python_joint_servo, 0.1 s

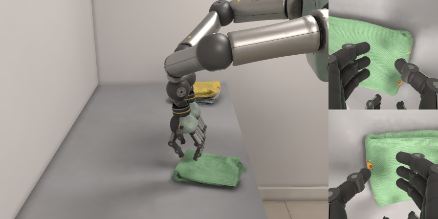R joints 85 22 -111 88 -64 2 -16, 513 -88 91, -7 8 -99, -99 13 8, 37, tips 0 -28 144, 23 27 146, 0 27 146, -23 27 146. L joints 83 15 -106 82 -70 4 -31, 509 46 102, -12 -7 -99, 98 -13 -11, 36, tips 0 26 144, 23 -28 147, 0 -27 147, -23 -27 146. Torso joints 840. Base. Camera 385 1463 763, 13 -93 -33, -99 -13 -3
right.servo_j([1.487, 0.375, -1.945, 1.528, -1.121, 0.033, -0.281])
right.gripper.move(0.037)
right.move_thumb(0.000, -0.028, 0.144)
right.move_index(0.023, 0.027, 0.146)
right.move_middle(0.000, 0.027, 0.146)
right.move_ring(-0.023, 0.027, 0.146)
left.servo_j([1.449, 0.267, -1.854, 1.424, -1.228, 0.067, -0.538])
left.gripper.move(0.036)
left.move_thumb(0.000, 0.026, 0.144)
left.move_index(0.023, -0.028, 0.147)
left.move_middle(0.000, -0.027, 0.147)
left.move_ring(-0.023, -0.027, 0.146)
torso.move(0.840)
base.move(0.000, 0.000, 0.000)

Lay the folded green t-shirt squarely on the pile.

right.servo_j([1.489, 0.372, -1.950, 1.495, -1.118, 0.049, -0.315])
right.move_thumb(0.000, -0.028, 0.146)
right.move_index(0.023, 0.026, 0.146)
right.move_middle(0.000, 0.026, 0.146)
right.move_ring(-0.023, 0.026, 0.146)
left.servo_j([1.448, 0.218, -1.869, 1.328, -1.219, 0.074, -0.578])
left.gripper.move(0.037)
left.move_thumb(0.000, 0.027, 0.145)
left.move_index(0.023, -0.027, 0.147)
left.move_middle(0.000, -0.026, 0.147)
